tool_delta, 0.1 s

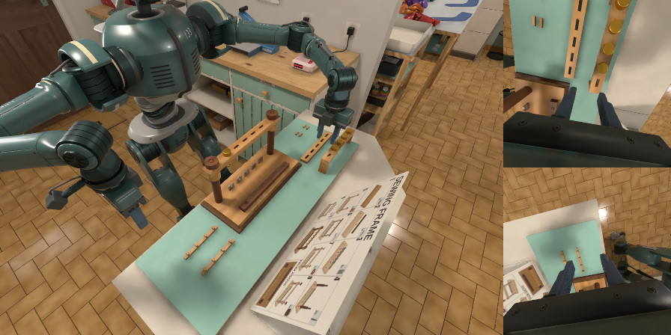R -265 470 292, 0 100 0, -78 0 63, 48. L 243 553 642, 0 100 0, 78 0 -63, 40. Base. Camera 712, -1 74 68, 100 2 0

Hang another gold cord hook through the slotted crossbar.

R500500500 L533519517499500500500 B500500500
